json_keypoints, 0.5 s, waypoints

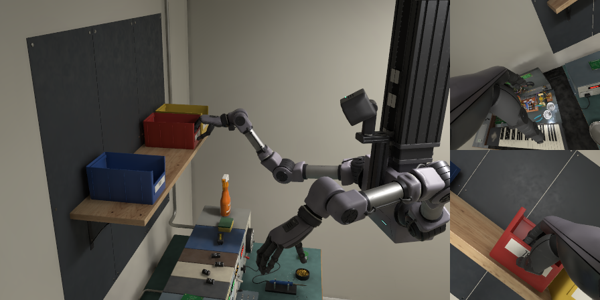R 708 -568 50, 62 -11 -77, 76 -15 63, 7, tips 15 29 124, 21 54 125, 5 48 124, -11 48 122, -29 53 109. L 592 425 17, 0 0 -100, -100 0 0, 96, tips 15 12 123, 26 -105 124, 5 -106 125, -16 -106 122, -40 -102 103. Base. Camera 920 1400 705, -16 -92 -35, -98 17 0
{"right": {"points": [633.2, -555.5, 142.5, 697.9, -566.3, 41.2, 718.2, -570.2, 58.1], "thumb": [14.8, 29.2, 124.2], "index": [21.1, 54.0, 124.5], "middle": [5.0, 47.8, 124.3], "ring": [-10.8, 47.7, 122.1], "little": [-29.4, 53.2, 108.9]}, "left": {"points": [592.3, 424.5, 136.6, 534.3, 424.6, 16.6, 650.3, 424.5, 16.6], "thumb": [15.0, 12.0, 123.1], "index": [25.9, -105.4, 124.4], "middle": [5.0, -106.2, 125.3], "ring": [-16.1, -106.3, 121.7], "little": [-39.7, -102.0, 103.2]}, "base": [0.0, 0.0, 0.000]}

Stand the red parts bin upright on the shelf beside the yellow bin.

{"right": {"points": [628.8, -553.6, 159.4, 686.9, -563.2, 52.4, 721.5, -569.9, 81.6], "thumb": [14.8, 21.5, 124.6], "index": [22.2, 66.0, 125.4], "middle": [5.0, 63.1, 125.3], "ring": [-12.0, 63.0, 122.0], "little": [-31.8, 63.3, 108.8]}, "left": {"points": [592.4, 424.5, 136.7, 534.4, 424.5, 16.7, 650.4, 424.5, 16.8]}, "base": [0.0, 0.1, 0.000]}
